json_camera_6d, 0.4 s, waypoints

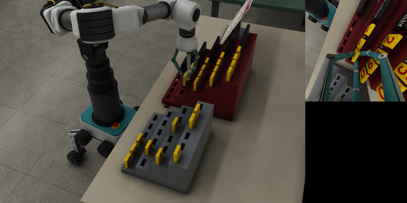R 138 -105 1349, 5 72 70, 92 24 -32, 16, tips 0 -11 200, 13 8 199, -14 8 199. Base. Camera 1772, -5 -72 -70
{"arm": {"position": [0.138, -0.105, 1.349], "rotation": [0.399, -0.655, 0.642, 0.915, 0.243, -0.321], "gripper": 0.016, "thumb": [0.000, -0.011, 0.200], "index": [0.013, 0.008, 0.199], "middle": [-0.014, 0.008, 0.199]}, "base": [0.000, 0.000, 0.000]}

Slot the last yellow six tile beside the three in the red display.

{"arm": {"position": [0.137, -0.099, 1.355], "rotation": [0.391, -0.658, 0.644, 0.919, 0.237, -0.315], "gripper": 0.001, "thumb": [0.000, -0.002, 0.198], "index": [0.014, 0.002, 0.198], "middle": [-0.012, 0.000, 0.198]}, "base": [0.000, 0.000, 0.000]}
